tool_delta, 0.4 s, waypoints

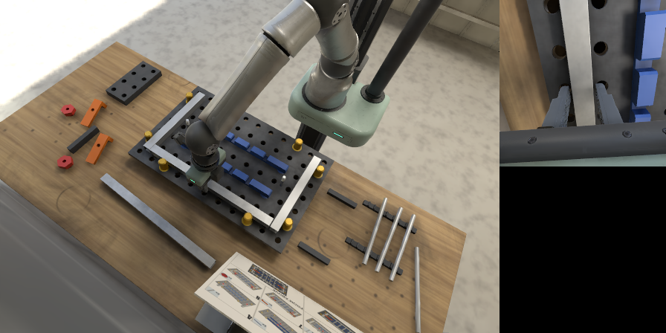R -68 743 358, 0 100 0, 54 0 84, 32. Base. Camera 807, 6 87 49, 100 -7 0

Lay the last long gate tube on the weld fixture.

R523458465500495502507 B500500500
